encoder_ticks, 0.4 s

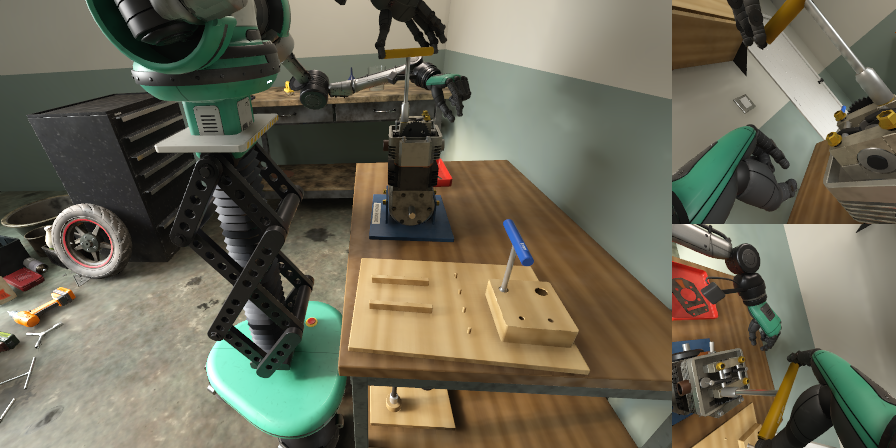R joints 106 8 -87 108 63 -98 59, 392 83 1199, 19 -39 -90, 88 48 -2, 96, tips 19 -11 120, 22 117 119, 4 118 124, -15 130 111, -33 115 94. L joints 22 36 -14 91 99 -56 -62, 536 156 1043, 30 -50 -81, -37 72 -59, 7, tips 15 -32 124, 15 -62 125, 6 -44 74, -10 -40 66, -22 -39 60. Torso joints 376. Base. Camera 313 -736 1242, -11 85 -51, 99 9 -6
3254,2137,1054,3272,2767,934,2723,96,19,-11,120,22,117,119,4,118,124,-15,130,111,-33,115,94,2304,2461,1885,3084,3173,1407,1338,7,15,-32,124,15,-62,125,6,-44,74,-10,-40,66,-22,-39,60,376,0,0,2048

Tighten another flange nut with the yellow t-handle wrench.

3248,2171,1060,3309,2755,972,2684,96,20,2,123,22,117,119,4,100,129,-15,130,111,-34,116,94,2304,2461,1884,3086,3172,1408,1339,7,15,-32,124,15,-62,125,6,-44,73,-10,-40,66,-22,-39,60,376,0,0,2048
